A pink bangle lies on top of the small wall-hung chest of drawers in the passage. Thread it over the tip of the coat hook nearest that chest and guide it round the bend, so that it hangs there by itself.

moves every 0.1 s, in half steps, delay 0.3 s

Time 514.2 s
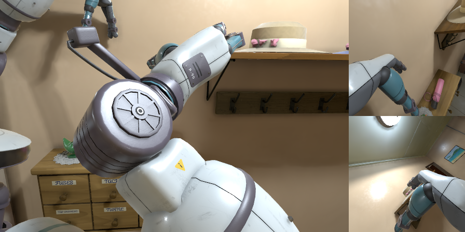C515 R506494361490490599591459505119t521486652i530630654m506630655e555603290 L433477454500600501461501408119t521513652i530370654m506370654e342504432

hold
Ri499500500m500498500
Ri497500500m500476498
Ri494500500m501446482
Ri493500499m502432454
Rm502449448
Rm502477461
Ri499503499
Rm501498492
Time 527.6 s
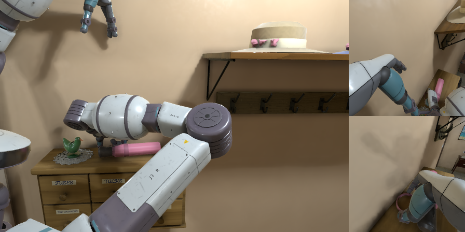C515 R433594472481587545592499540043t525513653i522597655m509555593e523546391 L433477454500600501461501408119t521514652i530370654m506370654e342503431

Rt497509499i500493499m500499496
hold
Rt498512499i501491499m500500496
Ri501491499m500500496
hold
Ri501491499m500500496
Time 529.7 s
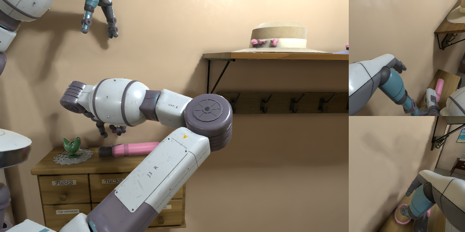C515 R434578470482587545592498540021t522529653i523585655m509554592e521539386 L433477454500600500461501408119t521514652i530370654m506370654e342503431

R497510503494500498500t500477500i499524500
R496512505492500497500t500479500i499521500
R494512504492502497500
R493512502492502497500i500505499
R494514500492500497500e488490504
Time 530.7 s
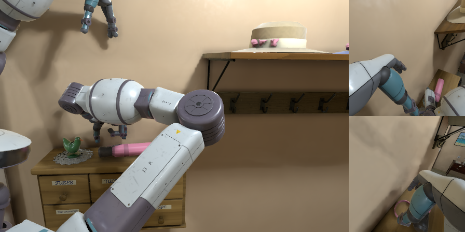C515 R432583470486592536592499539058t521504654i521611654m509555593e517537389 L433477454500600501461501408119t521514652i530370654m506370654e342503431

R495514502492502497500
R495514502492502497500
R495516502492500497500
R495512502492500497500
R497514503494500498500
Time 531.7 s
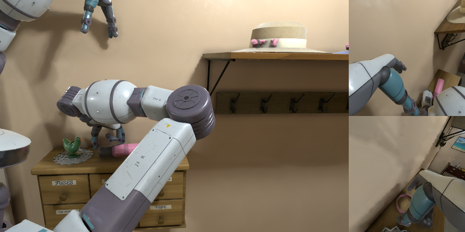C515 R430591471491596525592499539058t521504654i521611654m509555593e511534394 L433477454500600501461501408119t521514652i530370654m506370654e342503431

R500508500
hold
R499506502
hold
Ri500498500
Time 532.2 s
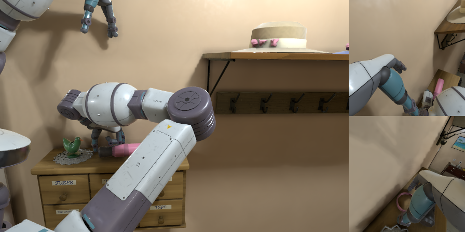C515 R430593471490596525592499539058t522504654i521611654m509555593e511536395 L433477454500600501461501408119t521514652i530370654m506370654e342503431

Rt500503499i500494500
Rt500507499i500491500
Rt500510500i500489500
Rt500514500i500489500
Rt499514500i500489500
Rt499513500i501489500
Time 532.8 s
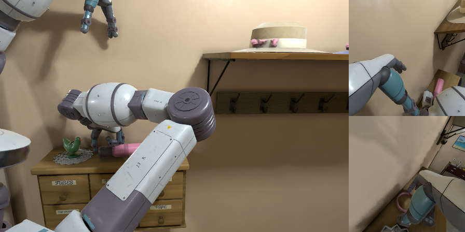C515 R429593471490596524592500539054t522505653i521604654m509555593e511536395 L433477454500600501461501408119t521514652i530370654m506370654e342503431

Rt499501500i500499500
Rt499504500i500497500m500500498
Rt499506500i500496499m500499496
Rt500508500i501494499
Rm500500496
Rm500500496
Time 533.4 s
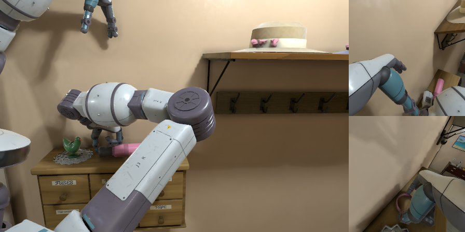C515 R429593471490596524592500539043t522512653i521596655m509555593e511536395 L433477454500600501461501408119t521514652i530370654m506370654e342503431

Rm500500496
Rm500500496
hold
R501502503m500500497
R501496503
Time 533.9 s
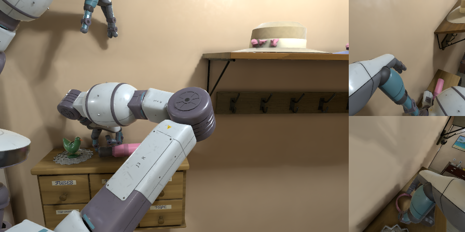C515 R429593471490596524592500539042t522512653i522594654m509554586e511536395 L433477454500600501461501408119t521514652i530370654m506370654e342503431

R502490501t500508500m500501498
R500484500
R499476497
R500468496e494482487
R501456492
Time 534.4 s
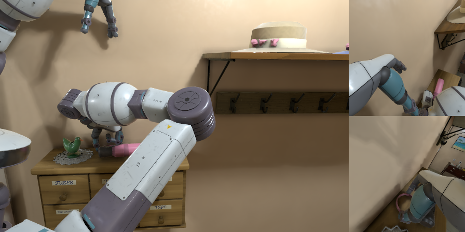C515 R430592471490596525592499539042t522513653i522595654m509554582e511536395 L433477454500600501461501408119t521514652i530370654m506370654e342503431

R502446490
R501452492498500499500
R500466496
R501484498
R500496500
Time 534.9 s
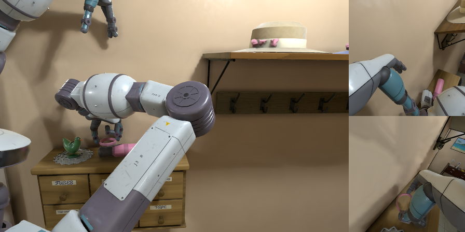C515 R430582469491596525592499539042t522513653i522595654m509555581e510531391 L433477454500600501461501408119t521514652i530370654m506370654e342503431

hold
hold
R513500500502500501500
R528498500
R555498501504500501500e540512466
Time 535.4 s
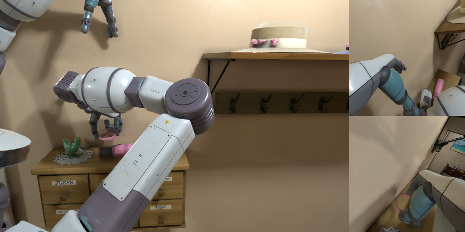C515 R430577469491597524592499539042t522513653i522595654m509555581e509530390 L433477454500600501461501408119t521514652i530370654m506370654e342503431

R580496502506502500500
R598496500508502501500
R604494500510500502500
R608494501510500502500e570538432
R607494499510502502500e562536431
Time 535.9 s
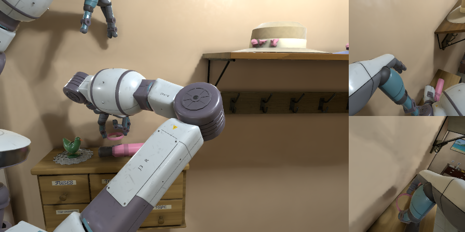C515 R438577469491596526592498539042t522513653i522595654m509555581e517533384 L433477454500600500461501408119t521514652i530370654m506370654e342503431

R604490496514502503500e560542428
R605488492518502502500e563550421
R605486485523502502500e560552411
R604482478526502503500e558560406
R600478473532502505500e552564400
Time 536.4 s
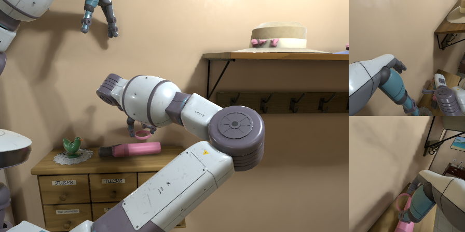C515 R469575469489592536593496537042t522513653i522595654m509555581e536544365 L433477454500600501461501408119t521514652i530370654m506370654e342503431

R596476469534504506500t502507500i500494500m500500499
R587474466537504505500
R576476466537504505500
R569478468537504505500
R566476467538502507500e515566407
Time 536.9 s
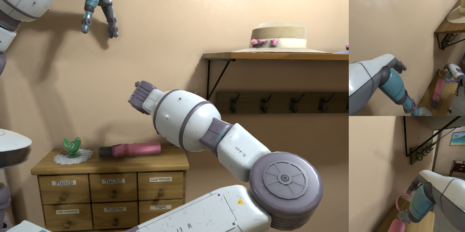C515 R497569465486580559594491534042t522513653i522595654m509555581e551560339 L433477454500600501461501408119t521514652i530370654m506370654e342503431

R566476467538502507500e509564412
R564476466537504505500e506564419
R563476468537504505500e500560423
R563482468536504507500t499507500e496558424 L499504502
R562478470538502507500 L499500502
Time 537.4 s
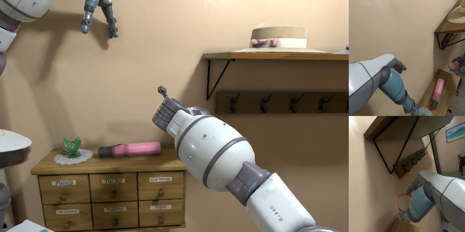C515 R516561456485554583595486527042t523513653i521595655m509555580e557580315 L433477454500600500461500408119t521513652i530370654m506370654e342503431

R558476470537502505500
R546486479526502503500
R531490486518502504500
R513494494
hold
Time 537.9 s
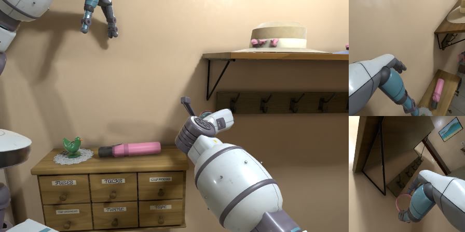C515 R533553448485523596597482519042t522513653i521596655m509555580e556595295 L433477454500600501461501408119t521514652i530370654m506370654e342503431

hold
hold
R507496505501500498500
R518490509501498496500
R532478518500496494500
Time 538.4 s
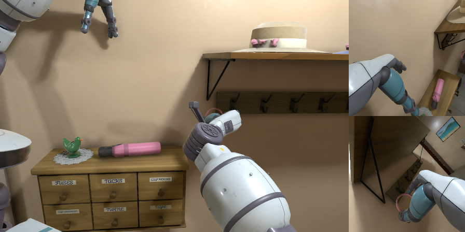C515 R537552446486515598597483517042t522513653i521596655m509555580e555597292 L433477454500600501461501408119t521514652i530370654m506370654e342503431

R543468527502496490500
R553460535502496488500
R563456538500496487500
R565454539501494485500
R565454539503494486500
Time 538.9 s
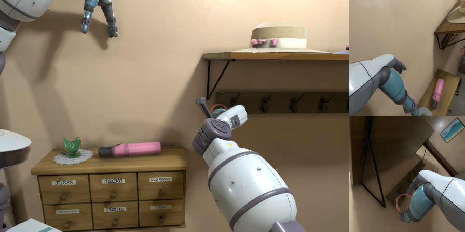C515 R543547450484515598596478519042t522513653i521596655m509555580e556596294 L433477454500600501461501408119t521514652i530370654m506370654e342503431

R559460541502496488500
R552470545502496488500
R533488548e503478533
R516506549501500496500
R504518542
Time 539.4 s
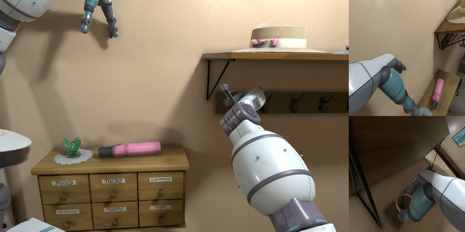C515 R560536461481517597591466524042t522513653i521596655m509555580e557592302 L433477454500600501461501408119t521514652i530370654m506370654e342503431

R499530538
R498532529503500499500
R499536525505500498500
R499538521505500498500
R499536521505498498500
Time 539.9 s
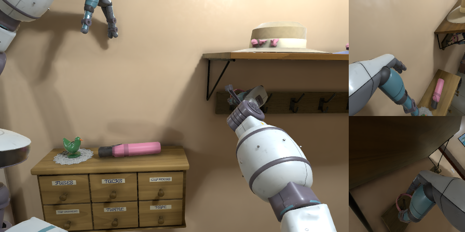C515 R565538473480517597589462525042t522513653i521596655m509555580e558588310 L433477454500600500461501408119t521514652i530370654m506370654e342503431

R498530523508498495500
R498526523512496490500
R499518519517496487500
R501512513521496484500
R501508509523496483500
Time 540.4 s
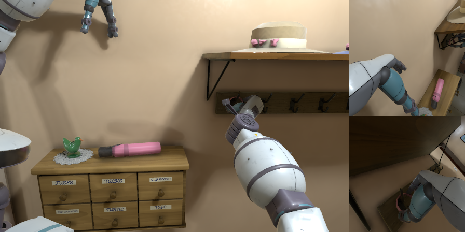C515 R564547479480513597588458524042t522513653i521596655m509555580e559591313 L433477454500600501461501408119t521514652i530370654m506370654e342503431

R500506506523496483500
R500504506517496487500
R499502504512496491500
R497500503511498493500
R499500502508498495500
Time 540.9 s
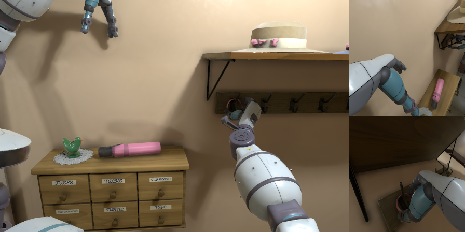C515 R564550483477499597579442519042t522513654i521595655m509555580e560599317 L433477454500600501461501408119t521514652i530370654m506370654e342503431

hold
R503500499503500499500
hold
hold
Rt501505500i500497500
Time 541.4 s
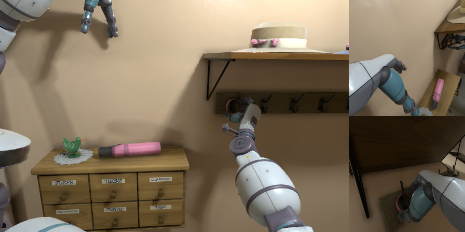C515 R564551484474494596575436516042t522513654i521595655m509555580e560605320 L433477454500600501461501408119t521514652i530370654m506370654e342503431

Rt500501500i500499500
Rt500499500i500501500
hold
Rt500499500i500501500
Ri500501500
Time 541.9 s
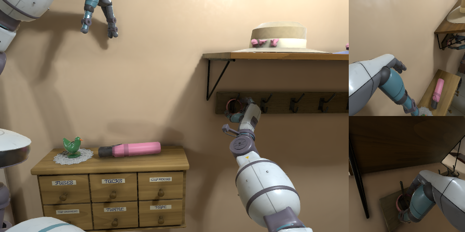C515 R564551484474493596575436515043t521512654i521595655m509555580e560606320 L433477454500600501461501408119t521514652i530370654m506370654e342503431

Rt501496500i500504500
Rt500493500i500510500m500499505
Rt500491500i500514500m500500507
Rm500500507
Rt500497500m500500507
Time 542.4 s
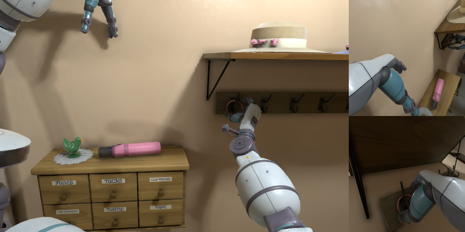C515 R564551483474493596575436515046t521510654i521597655m509555580e560606320 L433477454500600501461501408119t521514652i530370654m506370654e342503431

Rt500501500m500500506
Rt500502500
Rt500503500
hold
hold
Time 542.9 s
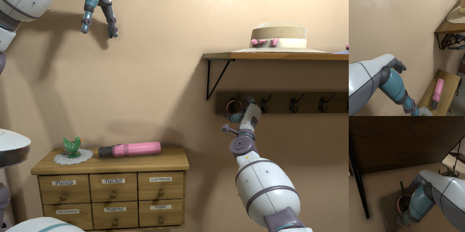C515 R564551483474493596575436515060t521502654i521611655m509554591e560606320 L433477454500600501461501408119t521514652i530370654m506370654e342503431

R499500497
R500502487
R503506474
R504512459
R505516451
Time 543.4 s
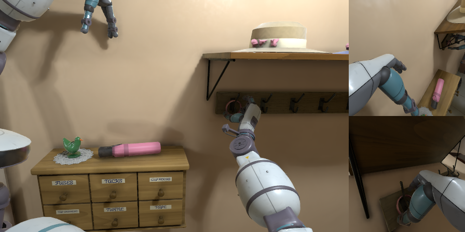C515 R564551483474493596575436515058t521505654i521611655m509555592e560606320 L433477454500600501461501408119t521514652i530370654m506370654e342503431

R504516455
R504514465
R503512474
R502514477
R502514477
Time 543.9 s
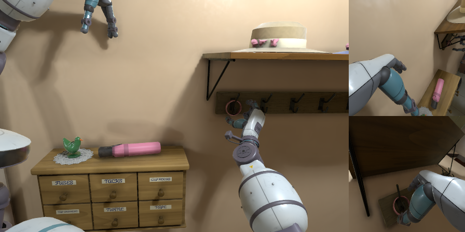C515 R565554473475493596575436515058t521505654i521611655m509555592e559611310 L433477454500600501461501408119t521514652i530370654m506370654e342503431

R503514474
R503512474
R503512475
R502514477
R502516477
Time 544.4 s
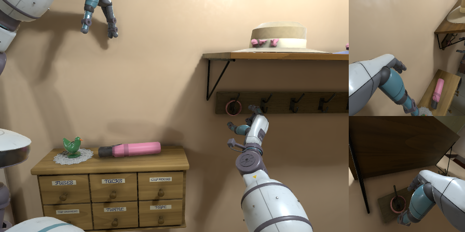C515 R565558466475493596575436515058t521505654i521611655m509555592e558615303 L433477454500600500461501408119t521514652i530370654m506370654e342503431

R502514477
R502514477
R503514475
R503514475e490528479
R502510482e492524486
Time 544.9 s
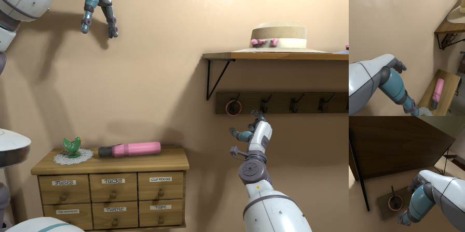C515 R566562459475493596575436515058t521505654i521611655m509555592e556620296 L433477454500600500461501408119t521514652i530370654m506370654e342503431

R501506492e496514494
Re499504502
hold
hold
hold
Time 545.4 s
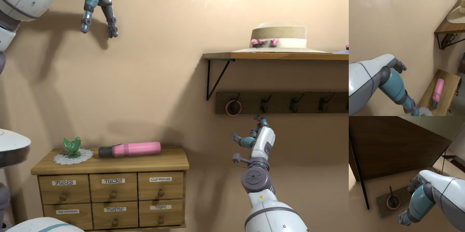C515 R567565454475493596575436515058t521505654i521611655m509555592e554625292 L433477454500600501461501408119t521514652i530370654m506370654e342503431

hold
hold
hold
hold
hold
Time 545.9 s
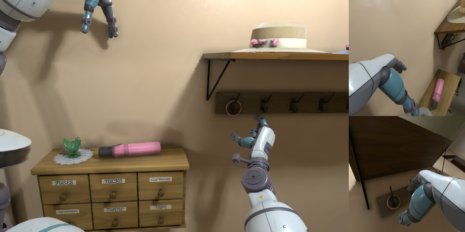C515 R567565454474493596575436515058t521505654i521611655m509555592e554626292 L433477454500600501461501408119t521514652i530370654m506370654e342503431

hold
hold
hold
hold
hold
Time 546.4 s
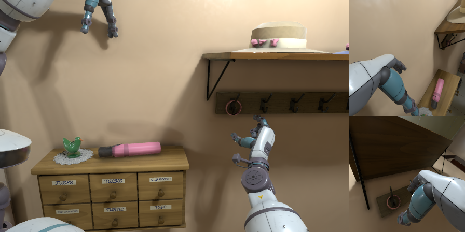C515 R567565454474493596576436515058t521505654i521611655m509555592e554626292 L433477454500600501461501408119t521514652i530370654m506370654e342503431

hold
hold
hold
hold
hold
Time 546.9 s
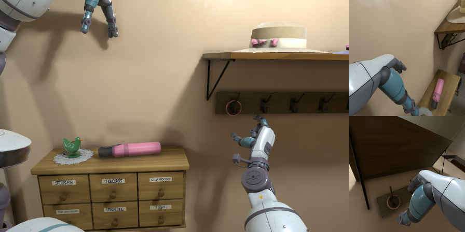C515 R567565454474493596576436515058t521505654i521611655m509555592e554626292 L433477454500600501461501408119t521514652i530370654m506370654e342503431

done
